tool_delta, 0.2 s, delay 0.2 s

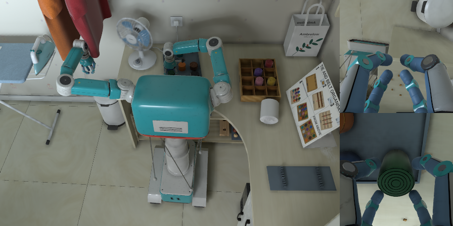R -97 1549 1443, 0 100 0, -67 0 -74, 60, tips 0 -37 123, 36 0 123, 0 37 123, -37 0 123. L -606 1422 1375, -1 100 -1, -73 0 68, 20, tips 0 17 123, 17 0 123, 0 -17 123, -17 0 123. Base. Camera 1621, -6 81 58, 100 7 0

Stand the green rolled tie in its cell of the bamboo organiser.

R500499507500500500493t500505500i496500500m500495500r504500500 L500500500500500500499i500500500m500500500r501500500 B500500500
